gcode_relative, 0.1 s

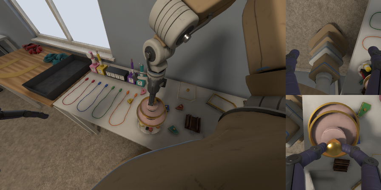R 291 -201 247, 0 -1 -100, 71 -70 1, 22, tips 0 -19 145, 0 20 146. L 309 230 321, 0 0 -100, 76 -65 0, 126, tips 0 75 146, 0 -74 147. Base. Head -29 52. Camera 84 -35 613, 54 -30 -79, -48 -88 0

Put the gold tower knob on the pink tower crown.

T1 G91 G1 X-0.2 Y-0.8 Z-0.4 A0.2 B0.1 C-12.5 S7.1
